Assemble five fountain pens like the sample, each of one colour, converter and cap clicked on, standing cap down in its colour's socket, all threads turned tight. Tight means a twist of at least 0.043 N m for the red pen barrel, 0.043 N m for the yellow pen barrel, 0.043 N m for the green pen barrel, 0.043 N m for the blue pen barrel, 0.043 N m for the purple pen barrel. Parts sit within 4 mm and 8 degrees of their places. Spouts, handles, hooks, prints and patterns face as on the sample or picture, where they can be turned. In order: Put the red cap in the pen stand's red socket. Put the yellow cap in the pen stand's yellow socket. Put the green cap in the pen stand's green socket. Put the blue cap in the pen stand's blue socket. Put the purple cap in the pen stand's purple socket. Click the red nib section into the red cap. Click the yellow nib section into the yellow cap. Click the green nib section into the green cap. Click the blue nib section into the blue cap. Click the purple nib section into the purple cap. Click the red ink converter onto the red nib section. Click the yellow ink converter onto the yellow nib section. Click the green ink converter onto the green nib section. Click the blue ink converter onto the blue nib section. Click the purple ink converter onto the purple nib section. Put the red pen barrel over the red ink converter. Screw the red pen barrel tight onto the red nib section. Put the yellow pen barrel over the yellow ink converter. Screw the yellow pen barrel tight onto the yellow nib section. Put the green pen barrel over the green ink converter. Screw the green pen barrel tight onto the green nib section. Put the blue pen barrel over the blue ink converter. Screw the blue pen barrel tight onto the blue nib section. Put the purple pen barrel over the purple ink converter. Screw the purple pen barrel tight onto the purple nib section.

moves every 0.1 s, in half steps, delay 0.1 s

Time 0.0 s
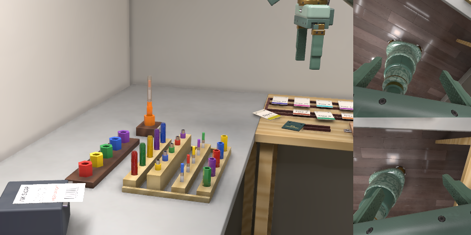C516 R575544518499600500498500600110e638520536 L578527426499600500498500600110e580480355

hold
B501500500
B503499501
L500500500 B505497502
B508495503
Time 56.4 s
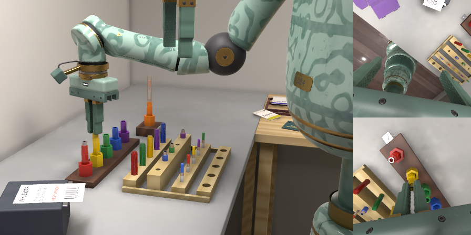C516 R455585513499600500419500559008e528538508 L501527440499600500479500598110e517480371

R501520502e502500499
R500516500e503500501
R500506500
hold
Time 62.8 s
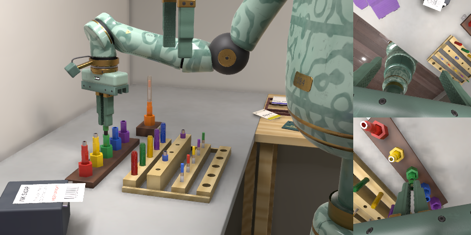C516 R459586528499600500419499559008e531539516 L501527440499600500479500598110e517480371

R502518499
R502518499
R504524500
R504528500
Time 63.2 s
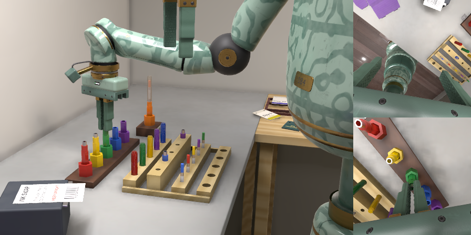C516 R459588528498600500420498559008e531539515 L502527440499600500479500598110e517480371

R504534500
R504536500
R504534500
R504524500
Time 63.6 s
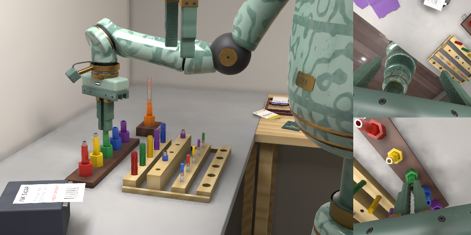C516 R459588528498600500420498559008e530539515 L502527440499600500479500598110e517480371

R503510501
R503494501
R502480499
R500478500
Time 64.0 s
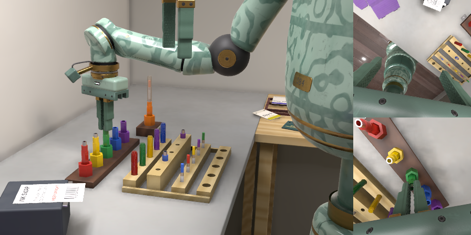C516 R459586528499600500419499559008e531539515 L501527440500600500479500598110e517480371

hold
hold
hold
hold
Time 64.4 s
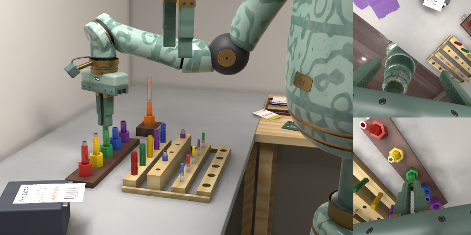C516 R459585528499600500420499559008e531539516 L501527440499600500479500598110e517480371

hold
R502510499
R502520499
R502516499
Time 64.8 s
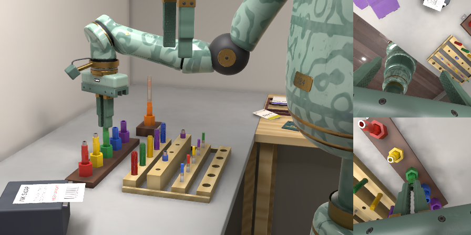C516 R459587528499600500419499559008e531539515 L501527440499600500479500598110e517480371

hold
hold
R502502499500500500517
hold
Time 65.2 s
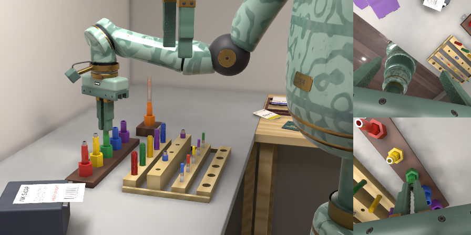C516 R459588528499600500420499559024e531539514 L501527440499600500479500598110e517480371

hold
hold
R500496500
R501486502
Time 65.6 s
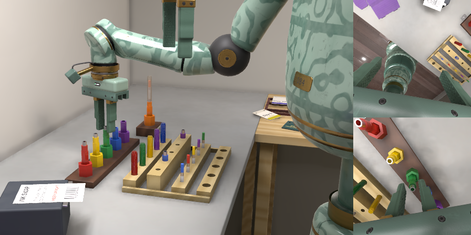C516 R459588528499600500420499559025e531539514 L501527440499600500479500598110e517480371

R504474500e504500519
R524464486
R547462470
R571476451
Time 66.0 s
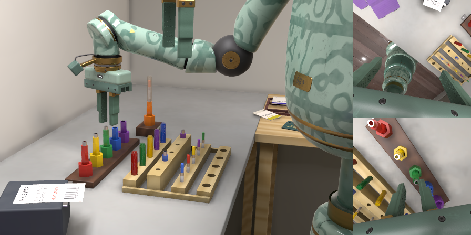C516 R462582526499600500420499559025e533540517 L501527440500600500479500598110e517480371

R587494442
R594510438e587526493
R592520439e586522484
R585530443
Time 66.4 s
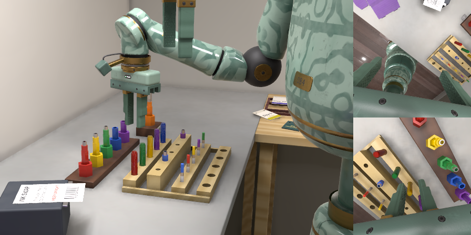C516 R480582514498600500419498559025e549546517 L501527440500600500479500598110e517480371

R576538448
R557542462
R535544477
R516536488
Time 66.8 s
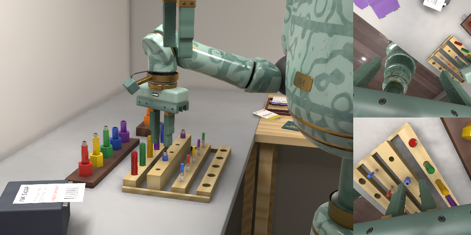C516 R495591505499600500420499559025e567549506 L501527440499600500479500598110e517480371

R505526497
hold
R500504500
hold
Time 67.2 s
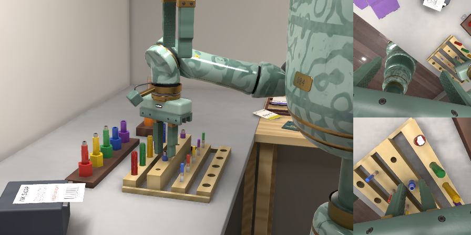C516 R495595504499600500420499559025e568549503 L501527440499600500479500598110e517480371

hold
R500498500500500500481
hold
hold
hold
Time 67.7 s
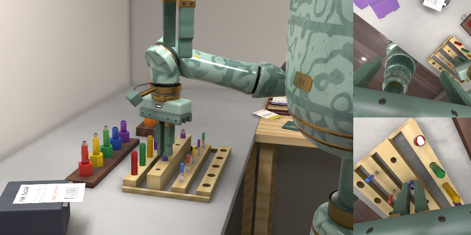C516 R495595504499600500420499559008e568549503 L501527440499600500479500598110e517480371

R502498499
R500488500500500500497e497500515
R501474502500500500504
R501454502
R500434500
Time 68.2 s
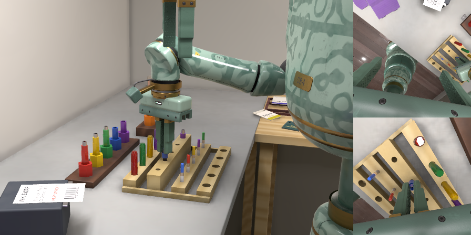C516 R496591504499600500420499559008e567549507 L501527440499600500479500598110e517480371

R496416505e464492588
R489412513e443478624
R468436540e437470609
R446466566e441474565
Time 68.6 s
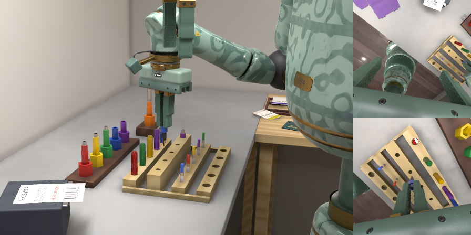C516 R495576505498600501419498559008e561547523 L501527440499600500479500598110e517480371

R434486578e447482529
R433494579
R434500581
R435504580
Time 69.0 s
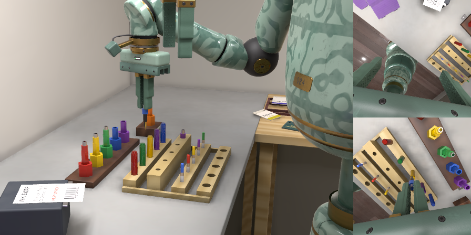C516 R482571520500600499419500559008e549542532 L501527440499600500479500598110e517480371

R440508575
R446510566
R457512553
R466512541
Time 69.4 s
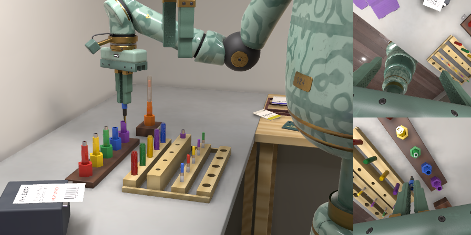C516 R468573536500600499420500559008e538539530 L501527440499600500479500598110e517480371

R477512528
R488512514
R496508505
hold
